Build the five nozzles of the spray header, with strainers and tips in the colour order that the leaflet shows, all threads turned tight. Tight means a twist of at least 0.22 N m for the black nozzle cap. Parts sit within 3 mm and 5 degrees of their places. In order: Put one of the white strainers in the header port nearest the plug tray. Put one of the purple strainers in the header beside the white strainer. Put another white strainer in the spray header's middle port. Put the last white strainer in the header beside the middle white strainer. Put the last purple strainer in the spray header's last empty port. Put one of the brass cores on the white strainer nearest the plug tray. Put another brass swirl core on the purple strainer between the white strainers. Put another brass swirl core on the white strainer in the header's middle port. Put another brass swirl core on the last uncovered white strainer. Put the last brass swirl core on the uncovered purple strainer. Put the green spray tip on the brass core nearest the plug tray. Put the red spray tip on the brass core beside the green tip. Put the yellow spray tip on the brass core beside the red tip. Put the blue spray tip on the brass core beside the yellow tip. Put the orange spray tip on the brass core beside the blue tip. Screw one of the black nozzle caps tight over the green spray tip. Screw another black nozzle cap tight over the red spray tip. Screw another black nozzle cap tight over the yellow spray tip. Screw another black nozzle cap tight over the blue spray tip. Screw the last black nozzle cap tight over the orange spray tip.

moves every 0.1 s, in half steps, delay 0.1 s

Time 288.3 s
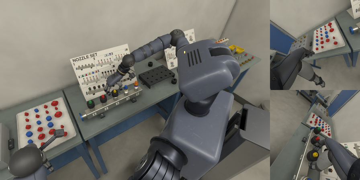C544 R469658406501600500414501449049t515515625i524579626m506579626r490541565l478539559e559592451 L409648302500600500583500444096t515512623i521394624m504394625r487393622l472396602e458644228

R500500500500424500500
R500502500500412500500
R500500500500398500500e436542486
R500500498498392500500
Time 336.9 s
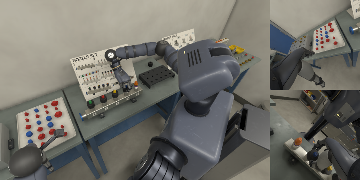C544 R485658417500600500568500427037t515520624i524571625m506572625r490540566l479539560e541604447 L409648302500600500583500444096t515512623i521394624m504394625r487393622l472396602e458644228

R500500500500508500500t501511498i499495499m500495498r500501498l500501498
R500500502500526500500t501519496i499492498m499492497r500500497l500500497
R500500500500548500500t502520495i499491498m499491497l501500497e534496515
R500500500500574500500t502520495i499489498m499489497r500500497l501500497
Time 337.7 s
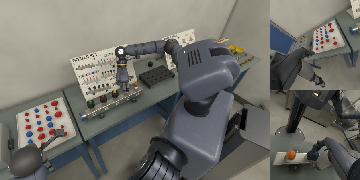C544 R485658417500600500491500400033t515522624i524570626m506571625r491540561l479539555e563603454 L409648302500600500583500444096t515512623i521394624m504394625r487393622l472396602e458644228

R500500502500608500500r500501497l500501498
R500500500500598502500e570472500
R500500502500586502500
R500500502500580502500r499501498l500501499e534460491
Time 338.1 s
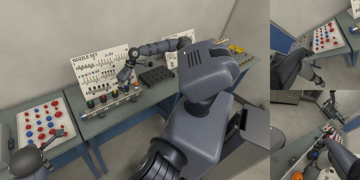C544 R485658417500600500426500433033t515522624i524570626m506571625r491541558l479540553e578598454 L409648302500600500583500444096t515512623i521394624m504394625r487393622l472396602e458644228

R500500500500574500500
R500500500500570500500
R500500500500570498500r500502499l500501499e500496500
R500500500500574498500e488524506
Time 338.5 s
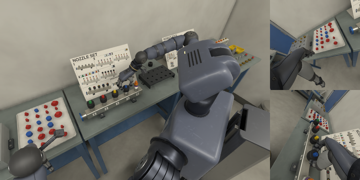C544 R485658417500600500402500480033t515522624i524570626m506571625r490541556l478541552e581593453 L409648302500600500583500444096t515512623i521394624m504394625r487393622l472396602e458644228

R500500502500580500500e474530507
R500500502502586500500
R500500500502596500500
R500500500500604500500
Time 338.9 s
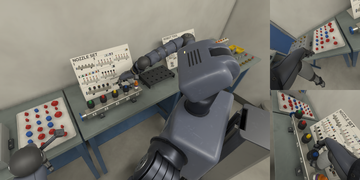C544 R485658417500600500408500539033t515522624i524570626m506571625r490543556l478542551e572595453 L409648302500600500583500444096t515512623i521394624m504394625r487393622l472396602e458644228

R500500500500608500500e391474477
R500500502500610500500
R500500500500610498500e391484461
R500500500500604498500e407472455
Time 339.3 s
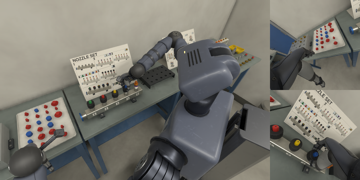C544 R485658417499600500463500593033t515522624i524570626m506570625r490543556l478542551e550591448 L409648302500600500583500444096t515512623i521394624m504394625r487393622l472396602e458644228

R500500500500586498500e431462456
R502500500500562498500e455462463
R502500500500532500500
R500500500500510500500
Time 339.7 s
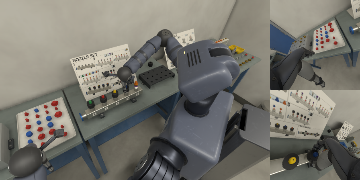C544 R485658417500600500517500599033t515522624i524570626m506570625r490543556l478542551e539585440 L409648302500600500583500444096t515512623i521394624m504394625r487393622l472396602e458644228

hold
hold
Rt501512497i499494498m500494498
Rt500502500i500499500m500499500
R502500500500498500500t500499500i500501500m500501500
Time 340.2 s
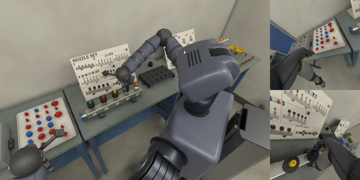C544 R485658418500600500519500598034t514521624i524570625m506571625r490543556l478542551e539585440 L409648302500600500583500444096t515512623i521394624m504394625r487393622l472396602e458644228

R502498500500494500500t500498500i500503500m500503500
R500500500500478500500t500497500i500504500m500504500
R500500500500454500500t500494500i500508500m500506500r500499501l500499501
R502500502498424500500i500506500m500505500r500499502e557494524
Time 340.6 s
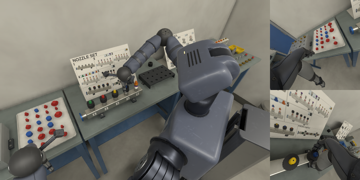C544 R485658417500600500501500600043t515517624i524575626m506575626r490543556l478542551e542585442 L409648302500600500583500444096t515512623i521394624m504394625r487393622l472396602e458644228

R502500502498402500500t500498500r500498506l501498505
R502500500500392500500r500499504l500499504
R502500500500390500500r500499507l500500505e609520537
R500498500500392502500l500499504
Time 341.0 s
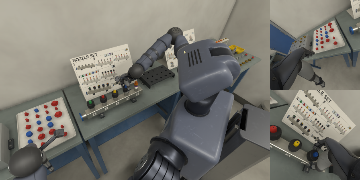C544 R485659418501600500432501574048t515515624i524579626m506578626r490541561l478540556e561587450 L409648302500600500583500444096t515512623i521394624m504394625r487393622l472396602e458644228

R500498500500394502500r500499504l501499503
R500500500498404502500r500500502l501499502e580518509
R500500502498416500500
R500498500498424500500l500500501
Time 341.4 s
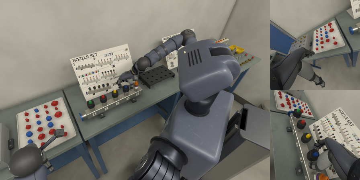C544 R486659417501600500401501512048t515515624i524579626m506578626r490540566l479539559e578590453 L409648302500600500583500444096t515512623i521394624m504394625r487393622l472396602e458644228

R500500500498428502500
R498500502498428502500e512530508
R498498502500428502500
R500500502500426500500
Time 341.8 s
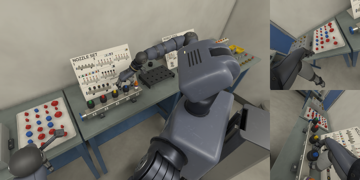C544 R485658418500600500408500461048t515515624i524579626m506578626r490541566l478539560e581596454 L409648302500600500583500444096t515512623i521394624m504394625r487393622l472396602e458644228

R500500500500420500500
R500500498500414500500
R500500500500404500500
R500502500500394500500e418514495
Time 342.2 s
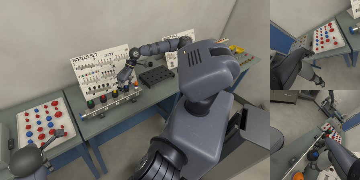C544 R485658418500600501449501414048t515515624i524579626m506578626r490541566l478539560e572602455 L409648302500600500583500444096t515512623i521394624m504394625r487393622l472396602e458644228

R498502500498390500500
R498500498500390500500
R500500498500390500500e403504475
R500500500502394498500
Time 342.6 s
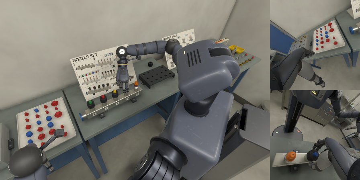C544 R485658417499600499527499404048t515515624i524579626m506578626r490541566l478539560e552604451 L409648302500600500583500444096t515512623i521394624m504394625r487393622l472396602e458644228

R500500502502410498500
R500500500502434500500e451494478
R502500502502464500500
R502500502
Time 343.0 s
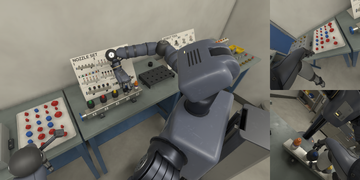C544 R485658417500600499569499428048t515515624i524579626m506578626r490541566l478539560e541604447 L409648302500600500583500444096t515512623i521394624m504394625r487393622l472396602e458644228

hold
hold
hold
R500500500502502500500t500502500i499498500m500498500
Rt500505500i499494500m500495500
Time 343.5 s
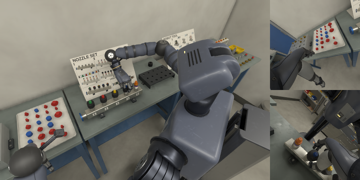C544 R485658418500600500570500428048t515515624i524579626m506578626r490541566l478539560e541604446 L409648302500600500583500444096t515512623i521394624m504394625r487393622l472396602e458644228

R500500500500502500500m500495500
R500500500500502500500t500505500i500494500m500495500
R500500500500502500500t500504500i500495500m500495500
R500500500500502500500t500504500i500494500m500495500
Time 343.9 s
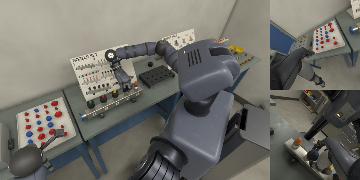C544 R485658417500600500569500427038t515520624i523572626m506573626r490541566l478539560e541604446 L409648302500600500583500444096t515512623i521394624m504394625r487393622l472396602e458644228

R500500500500504500500t500503499i500498499m500498499
R500500500500508500500t501511498i499495499m500495498r500500498l501500498
R500500502500526500500t502518496i499492498m500492497r500500497
R500500502500548500500t502520495i499490498m500491497l501500497
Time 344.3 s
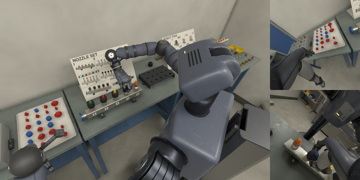C544 R485659417500600500565500424035t515522624i524571625m506571625r490541565l479539559e543604447 L409648302500600500583500444096t515512623i521394624m504394625r487393622l472396602e458644228

R500500500500574500500t502520495i499488497m500489497r500500497l501500497e557496522
R500500500500596502500r500500497
R502498500500608502500l500500498
R502500500500610502500r500500497l500500498e601496523
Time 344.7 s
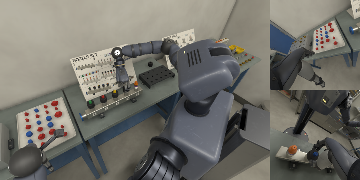C544 R485659417500600501511501401033t514523624i524570625m506571625r490540561l479539555e558604453 L409648302500600500583500444096t515512623i521394624m504394625r487393622l472396602e458644228

R500500502500610500500
R500500502500608502500t503520495r500500497l500501498e586478505
R500498500500598502500
R500498500500586502500e552464494
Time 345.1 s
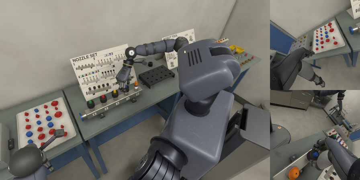C544 R485659417501600500437501422033t514523624i525570625m506571625r491540558l479540553e576600455 L409648302500600500583500444096t515512623i521394624m504394625r487393622l472396602e458644228

R500500502500580502500t503520495r499501498l500501499
R500498500500574502500
R502500500500570500500
R502500500500570498500t503520495r500502499l500501499e500500500
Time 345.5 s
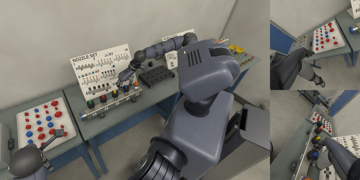C544 R485659417500600500405500468033t515523624i524570625m506571625r490541557l478541552e581593453 L409648302500600500583500444096t515512623i521394624m504394625r487393622l472396602e458644228

R500500500500574498500e492526508
R500500500500580500500
R500500500500586502500
R500500500500596500500
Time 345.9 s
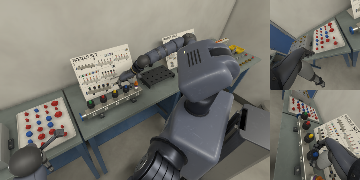C544 R485659418500600500403500523033t515523624i525570625m506571625r490543556l478542551e576595454 L409648302500600500583500444096t515512623i521394624m504394625r487393622l472396602e458644228

R500500500500604500500
R500500500500608500500e391476477
R500500500502610498500
R500500500502610498500e387488462
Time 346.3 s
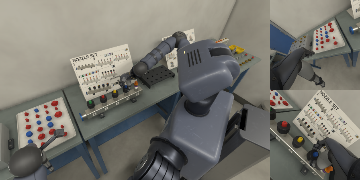C544 R485659418499600499445500583033t516522624i524570625m506570625r490543556l478542551e555592449 L409648302500600500583500444096t515512623i521394624m504394625r487393622l472396602e458644228

R498500500500604498500e405486459
R500500500500588498500e429466456
R500498500500564498500e451458460
R500498500500534498500
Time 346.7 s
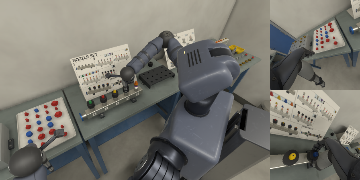C544 R485659417499600500510500599033t515522624i524570625m506570625r490543556l478542551e540586441 L409648302500600500583500444096t515512623i521394624m504394625r487393622l472396602e458644228

hold
hold
hold
R500498500500498500500t502513498i499494499m500494498
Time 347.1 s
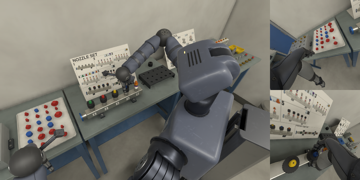C544 R485659417500600500519500598033t515522624i524570625m506570625r490543556l478542551e539585440 L409648302500600500583500444096t515512623i521394624m504394625r487393622l472396602e458644228

Rt500502500i500499500m500499500
Rt500499500i500501500m500501500
R500500500500496500500t500498500i500502500m500503500
R500500500500476500500t500497500i500504500m500504500
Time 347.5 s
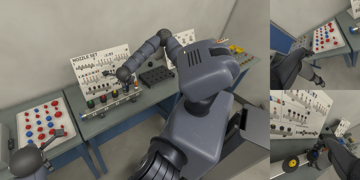C544 R485659418499600500518500598036t515520625i525571626m506572626r490543556l478542551e539585441 L409648302500600500583500444096t515512623i521394624m504394625r487393622l472396602e458644228

R500500500500454500500t500494500i500506500m500507500r500499501l500499501e530492513
R502500500500426500500i500506500r500497503
R502500500500402500500t500497500i499504500r500498506l501498505e581500533
R502500500500392500500r500499504l501499504
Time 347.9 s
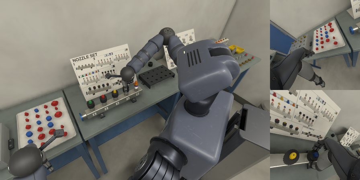C544 R485659417500600500477500597048t514515625i525577626m506578626r490541558l478541552e550584445 L409648302500600500583500444096t515512623i521394624m504394625r487393622l472396602e458644228

R502500500500390500500r500500503e611520538
R502500500500392500500m500499500r500500502l501499503
R502500500500394500500r500500502e603530523
R500500502498404502500r500500502l500499503e582516509
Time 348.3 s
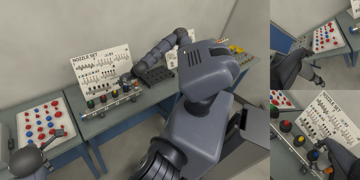C544 R485659417501600500420500559049t514515625i524578626m506579626r490540562l479540556e567588451 L409648302500600500583500444096t515512623i521394624m504394625r487393622l472396602e458644228

R500500502498416502500r500500502
R500498500498424500500r500500502
R500500500498426500500r500500502l500501501
R498500502498428502500e512530508
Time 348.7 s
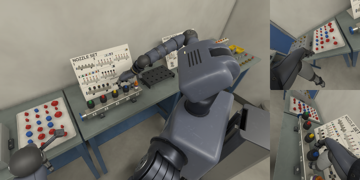C544 R486659417501600500400501492049t514515625i524578626m506578626r490540565l478539559e581592453 L409648302500600500583500444096t515512623i521394624m504394625r487393622l472396602e458644228

R498500502500430502500
R500500502500426500500
R500500500500422500500
R500500498498418500500
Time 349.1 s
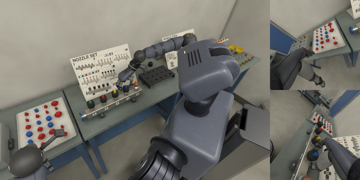C544 R485659418501600500418501443049t514515625i524578626m506578626r490540566l478539559e578599454 L409648302500600500583500444096t515512623i521394624m504394625r487393622l472396602e458644228

R500500500500406500500
R500500500500396500500e422518496
R500500498500390500500
R498500498500388500500e401506481
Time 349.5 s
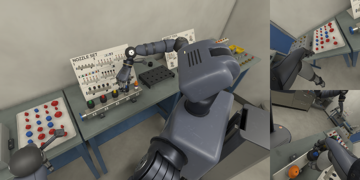C544 R485659418500600500474500403049t514515625i524578626m506578626r490540566l478539559e563603454 L409648302500600500583500444096t515512623i521394624m504394625r487393622l472396602e458644228

R498500500500390500500
R500500500502394498500e407498469
R502502500502408498500
R500500500502430500500
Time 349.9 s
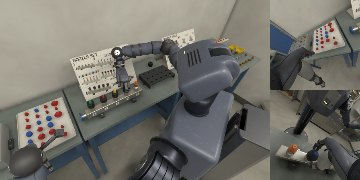C544 R485659417500600499550499414049t514515625i524578626m506578626r490540566l478539559e544604448 L409648302500600500583500444096t515512623i521394624m504394625r487393622l472396602e458644228

R500500502502462500500
hold
hold
hold
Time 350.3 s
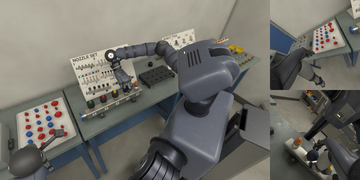C544 R485659418500600500570500428049t514515625i524578626m506578626r490540566l478539559e541604446 L409648302500600500583500444096t515512623i521394624m504394625r487393622l472396602e458644228

Rt501505500i500495500m500494500
R500500500502502500500
Rt500505500i500495500m500494500
R502500500500502500500t500505500i500494500m500494500
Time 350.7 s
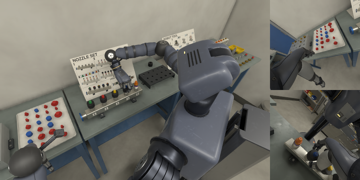C544 R485659418500600500569500428040t515519625i524574626m506573626r490540566l478539559e541604446 L409648302500600500583500444096t515512623i521394624m504394625r487393622l472396602e458644228

Rt500505500i500494500m500499500
R500500500500502500500t500505500i500497500m500499499
R498500500500504500500t501507498i500497499m500495498
R500500500500508500500t501514497i499494498m500491497r500500497l501500497e506494502
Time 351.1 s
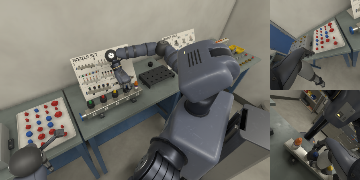C544 R485659417500600500568500427036t515521625i524572626m506572626r490540566l478539559e541604447 L409648302500600500583500444096t515512623i521394624m504394625r487393622l472396602e458644228

R500500500500526500500i499492498e516496507
R500500500500548500500t501515497m500491498r500500497
R500500500500576500500r500500497l501500498e561502524
R500500502500596500500r500500497l500500498
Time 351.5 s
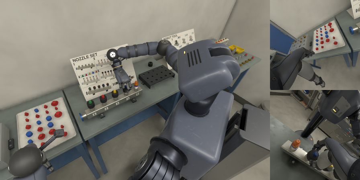C544 R485659417500600500547500412034t515522624i524571625m506570625r490540563l479539557e548604450 L409648302500600500583500444096t515512623i521394624m504394625r487393622l472396602e458644228

R500500502500606502500t502516496i499492498l500500498e595494527
R500500502500610502500t502518496i499491498m500490497r500500497l500500498
R500500502500610502500t502520495i498490498m500489496l500501498e601486515
R500500502500608502500i498489498r500501497l500501498
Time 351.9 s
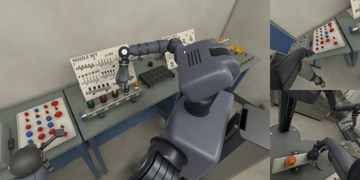C544 R485659417501600501471501404033t515522624i524571625m506570626r490540559l479540554e568602454 L409648302500600500583500444096t515512623i521394624m504394625r487393622l472396602e458644228

R500500502500598502500l500501498e572472500
R500500502500588502500e554462494
R500500502500580500500r499501499l500501499
R500500500500574500500
